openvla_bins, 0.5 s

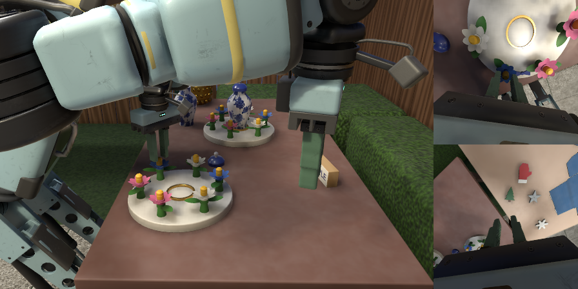R 114 34 435, 1 91 40, -35 38 -85, 22. L -141 23 872, 1 92 40, -67 30 -68, 22. Base. Camera 461, -1 -92 -40

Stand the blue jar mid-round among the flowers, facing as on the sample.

128 128 128 128 128 128 52 134 70 165 128 149 138 140 128 128 128
